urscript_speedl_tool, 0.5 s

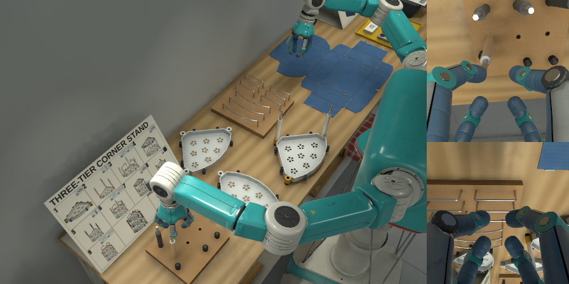R 321 1069 1327, -18 95 -25, 18 -22 -96, 25, tips 0 -19 123, 19 0 123, 0 19 123, -19 0 123. L -109 1069 576, 1 100 -2, 0 2 100, 34, tips 0 24 123, 24 0 123, 0 -24 123, -24 0 123. Camera 1268, 0 77 63, 100 0 0

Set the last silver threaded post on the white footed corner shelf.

speedl(in_tool([0.000, 0.000, 0.000, 0.00, 0.00, 0.00]), a=5) # right
rq_move(204) # right
set_thumb([0.000, 0.000, 0.000]) # right
set_index([0.000, 0.000, 0.000]) # right
set_middle([0.000, 0.000, 0.000]) # right
set_ring([0.000, 0.000, 0.000]) # right
speedl(in_tool([0.020, -0.027, 0.002, -0.01, 0.00, -0.20]), a=5) # left
rq_move(186) # left
set_thumb([0.000, 0.000, 0.000]) # left
set_index([0.000, 0.000, 0.000]) # left
set_middle([0.000, 0.000, 0.000]) # left
set_ring([0.000, 0.000, 0.000]) # left
